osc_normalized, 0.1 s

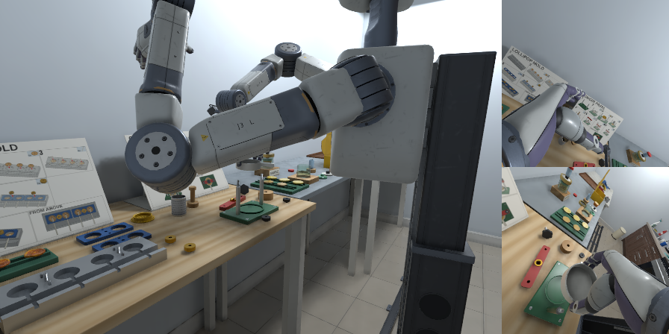R 441 -122 193, 0 0 -100, -22 -98 0, 80, tips 16 0 124, 24 95 125, 6 95 126, -10 43 56, -22 41 51. L 552 138 509, 24 -91 -34, -95 -29 9, 96, tips 15 12 123, 21 -106 124, 4 -106 125, -13 -107 122, -28 -104 102. Base. Camera 2 779 368, 42 -89 -19, -90 -43 1

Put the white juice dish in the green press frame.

[-0.002, -0.011, -0.096, 0.001, -0.004, -0.113, -0.36, 0.000, 0.000, 0.000, 0.000, 0.000, 0.000, 0.000, 0.000, 0.000, 0.000, 0.000, 0.000, 0.000, 0.000, 0.000, 0.000, 0.000, 0.000, 0.000, 0.000, 0.000, -1.00, 0.000, 0.000, 0.000, 0.000, 0.000, 0.000, 0.000, 0.000, 0.000, 0.000, 0.000, 0.000, 0.000, 0.000, 0.000, 0.000, 0.000, 0.000]
